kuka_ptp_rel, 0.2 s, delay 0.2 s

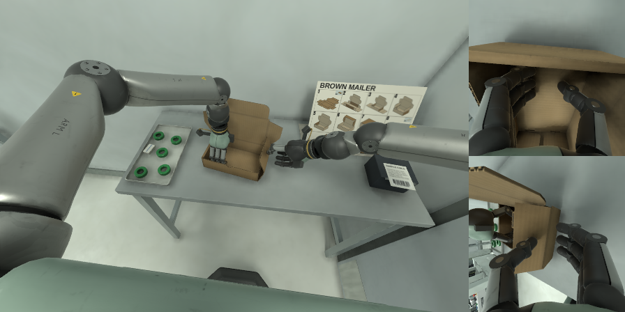R joints 97 52 -118 114 -24 -7 -120, 569 -95 94, 39 57 -72, 6 -80 -60, 31, tips 0 -25 145, 23 24 146, 0 24 147, -23 24 147. L joints 95 16 -116 74 -67 12 -42, 602 116 21, -1 -1 -100, 98 -19 -1, 36, tips 0 27 145, 23 -26 147, 0 -26 147, -23 -26 147. Torso joints 698. Base. Camera 127 7 619, 62 7 -78, 12 -99 0

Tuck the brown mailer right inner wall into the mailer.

R: PTP_REL {A1 -1.12, A2 -2.04, A3 0.40, A4 -0.94, A5 0.87, A6 -1.56, A7 0.04}
R: GRIP(31.8)
L: PTP_REL {A1 -0.02, A2 -0.02, A3 -0.02, A4 -0.08, A5 0.01, A6 0.04, A7 -0.05}
L: GRIP(41.8)
